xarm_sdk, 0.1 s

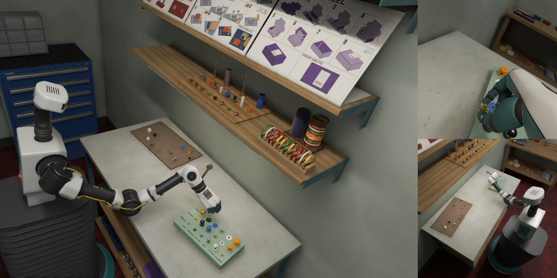R 673 -427 92, 30 -1 -95, 25 -96 8, 3, tips 15 34 125, 16 61 126, 7 44 69, -10 41 61, -21 39 56. Base. Camera 10 -1205 1189, 48 67 -57, 85 -51 13
arm.set_servo_cartesian([673.3, -426.8, 92.2, 174.9, -16.5, 16.1])
arm.set_gripper_position(29)
arm.move_thumb(14.8, 34.2, 124.6)
arm.move_index(15.7, 60.9, 126.0)
arm.move_middle(6.5, 44.2, 69.1)
arm.move_ring(-9.6, 40.9, 61.3)
arm.move_little(-21.4, 39.5, 56.0)
base.move(0.0, 0.0, 0.0)

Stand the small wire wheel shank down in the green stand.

arm.set_servo_cartesian([670.9, -426.0, 94.9, 174.8, -17.2, 15.4])
arm.set_gripper_position(0)
arm.move_thumb(15.1, 39.3, 123.4)
arm.move_index(15.6, 55.4, 124.5)
arm.move_middle(6.5, 44.2, 69.0)
arm.move_ring(-9.7, 41.1, 61.1)
arm.move_little(-21.4, 40.1, 56.7)
